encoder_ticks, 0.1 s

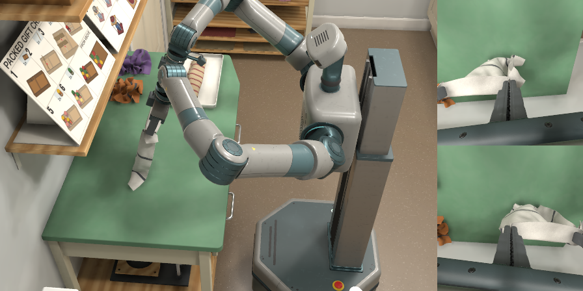R joints 127 16 -101 94 -74 76 -104, 631 15 1053, 36 11 -93, -2 99 11, 2. L joints 127 39 -101 104 103 -81 64, 631 177 1053, 37 -9 -93, 2 100 -9, 3. Torso joints 525. Base. Camera 257 1427 2195, 9 -72 -69, -99 -11 -2
3490,2234,897,3117,1203,2918,865,2,3491,2493,894,3228,3223,1128,2774,3,525,0,0,2048

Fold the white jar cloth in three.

3486,2255,889,3156,1219,2913,878,3,3481,2488,893,3253,3239,1128,2802,3,524,0,0,2048
